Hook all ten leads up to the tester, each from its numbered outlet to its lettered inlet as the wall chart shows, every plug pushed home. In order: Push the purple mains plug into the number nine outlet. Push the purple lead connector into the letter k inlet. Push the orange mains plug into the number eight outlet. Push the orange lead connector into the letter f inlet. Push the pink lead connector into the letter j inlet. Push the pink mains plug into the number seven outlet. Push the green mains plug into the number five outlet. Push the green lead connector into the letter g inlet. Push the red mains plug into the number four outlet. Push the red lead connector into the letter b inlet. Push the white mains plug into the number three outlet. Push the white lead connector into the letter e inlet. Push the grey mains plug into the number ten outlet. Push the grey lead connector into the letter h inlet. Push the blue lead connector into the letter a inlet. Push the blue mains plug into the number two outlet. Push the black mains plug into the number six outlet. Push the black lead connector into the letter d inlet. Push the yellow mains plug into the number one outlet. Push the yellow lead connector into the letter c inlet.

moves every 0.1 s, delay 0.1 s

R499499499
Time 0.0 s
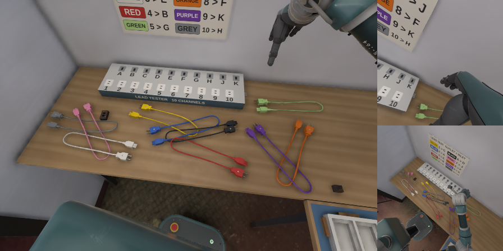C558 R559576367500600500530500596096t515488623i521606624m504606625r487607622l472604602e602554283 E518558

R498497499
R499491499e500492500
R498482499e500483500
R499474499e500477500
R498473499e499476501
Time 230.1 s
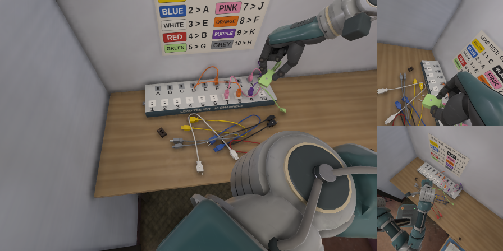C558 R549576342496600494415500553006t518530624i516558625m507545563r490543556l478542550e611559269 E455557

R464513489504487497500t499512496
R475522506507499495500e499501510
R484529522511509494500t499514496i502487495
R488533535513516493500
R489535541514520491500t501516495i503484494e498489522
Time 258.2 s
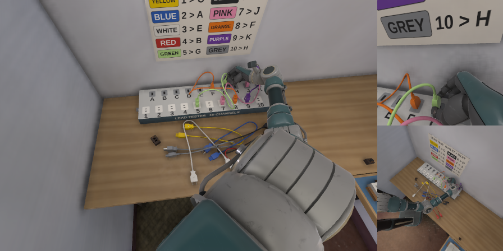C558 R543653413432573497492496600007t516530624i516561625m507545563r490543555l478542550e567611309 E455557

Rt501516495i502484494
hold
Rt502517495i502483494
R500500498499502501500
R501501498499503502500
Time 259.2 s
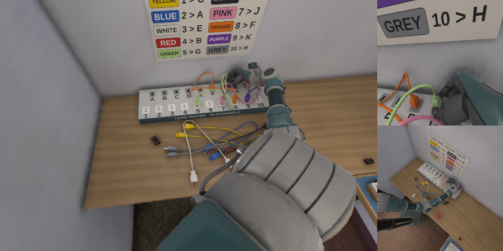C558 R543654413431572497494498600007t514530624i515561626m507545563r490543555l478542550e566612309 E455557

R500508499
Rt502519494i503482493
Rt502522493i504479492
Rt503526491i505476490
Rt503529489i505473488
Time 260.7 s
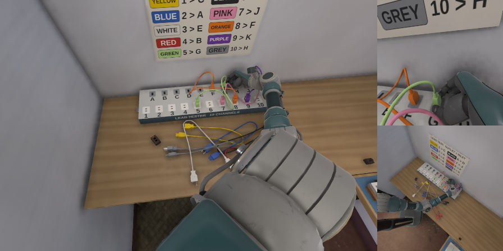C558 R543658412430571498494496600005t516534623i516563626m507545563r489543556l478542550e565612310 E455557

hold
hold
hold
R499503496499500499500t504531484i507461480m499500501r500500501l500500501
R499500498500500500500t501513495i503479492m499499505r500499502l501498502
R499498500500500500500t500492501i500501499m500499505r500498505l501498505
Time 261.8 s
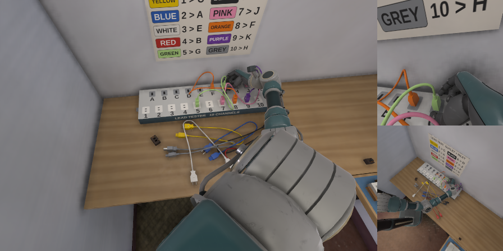C558 R543657413430571499494496600023t515520624i515573625m506543573r490541564l479539558e565612309 E455557

Ri500499500m500500501
Rt500501500
R501497498t500497500i500503500
R508488499t500494500i500506500
R516477500t500494500
R520466499
R519459496
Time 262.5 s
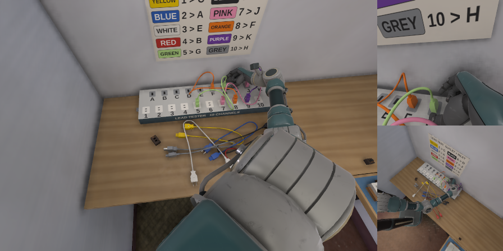C558 R546653413430572499494496600028t515517624i515577625m506543574r490540566l478539559e567611309 E455557

R515453490
R512452482
R509453474
R507454468
R506454467
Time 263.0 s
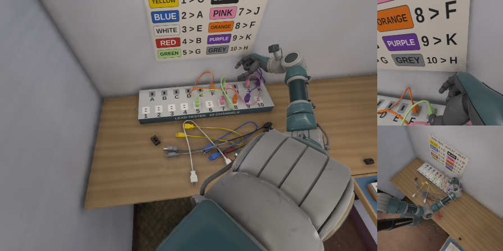C558 R554630407430572499495496600031t515515624i515579625m506543574r490540566l478539559e578607303 E455557

R505451469e518492482
R503449474e517489489
R501446477e515487495
R501445479
R501447481500499500500
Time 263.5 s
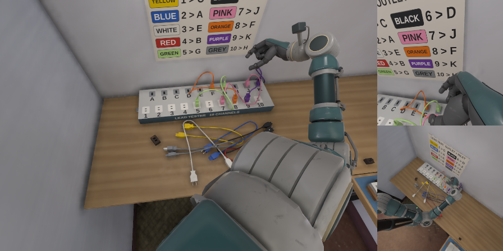C558 R557604393430572500495496600031t515515624i515579625m506543574r490540566l478539559e587604294 E455557

R500466488
R499487495
hold
hold
hold
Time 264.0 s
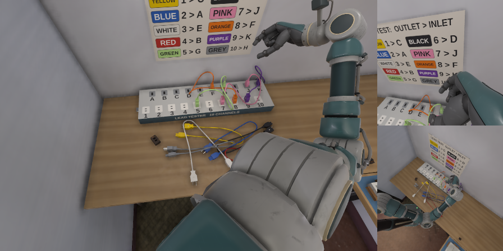C558 R557590389430572499495496600031t515515624i515579625m506543574r490540566l478539559e590600294 E455557

hold
hold
R498500500
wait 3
B499501500
B494508500
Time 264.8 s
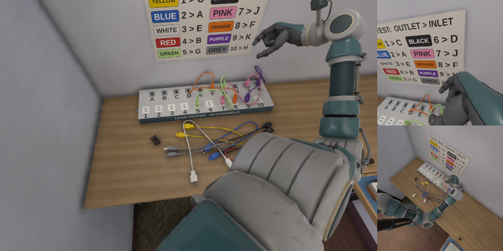C558 R557590389430571499494496600031t515515624i515579625m506543574r490540566l478539559e590600294 E455557

B485519500
B475532501
B467540501
B466543501
B470538500
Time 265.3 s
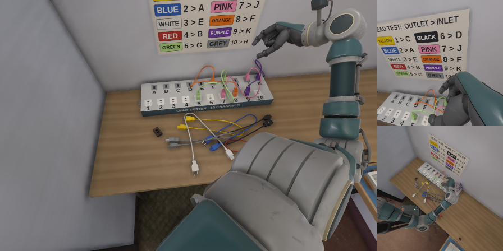C558 R557590388430572499494496600031t515515624i515579625m506543574r490540566l478539559e590600293 E455557

B479527501
B490512501
hold
hold
hold
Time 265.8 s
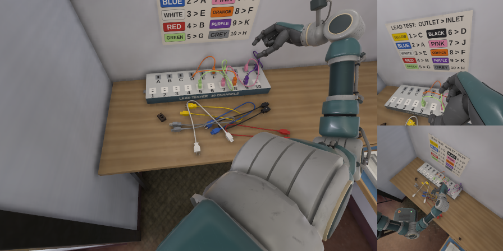C558 R557590390430571499495496600031t515515624i515579625m506543574r490540566l478539559e590600296 E455557

hold
hold
hold
hold
hold
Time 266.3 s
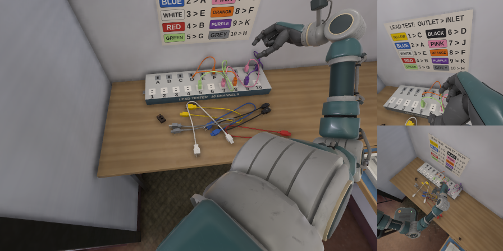C558 R557590389430572499494496600031t515515624i515579625m506543574r490540566l478539559e590600295 E455557

hold
hold
R503509494500489499500
R508518489500478499500
R511523487500472499500
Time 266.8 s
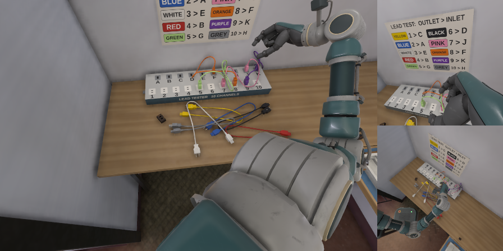C558 R558591388431572495489496599031t515515624i515579625m506543574r490540566l478539559e590599295 E455557

R510522486500471499500
R509522486500471498500
R508522486501472498500
R508522486501472498500e502478521
R508523485501471498500e505472520
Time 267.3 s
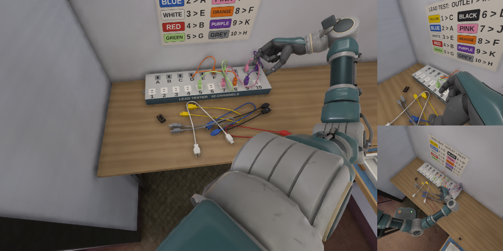C558 R564603380443573462442497582031t515515624i515579625m506543574r490540566l478539559e590593303 E455557

R508523485500471498500e505466521
R508524484500472499500e502467523
R507523484501472499500e498467525
R507524484502472499500e493471526
R507523483502472499500e489475526
